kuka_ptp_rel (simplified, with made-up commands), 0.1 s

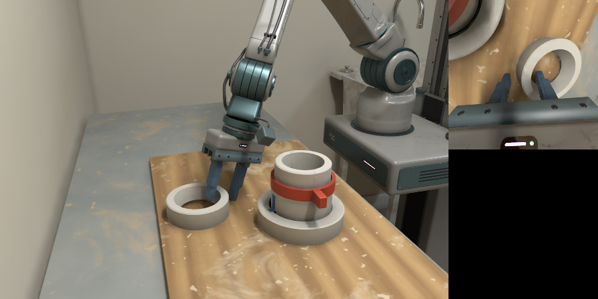R joints -5 37 30 106 -46 29 -44, 570 255 36, 31 10 -95, 89 31 32, 44. Torso joints 504. Base. Camera 703 919 416, -19 -90 -39, -97 22 -3

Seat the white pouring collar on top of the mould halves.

PTP_REL {A1 0.07, A2 0.02, A3 0.11, A4 -0.10, A5 0.09, A6 0.15, A7 -0.11}
GRIP(3.9)
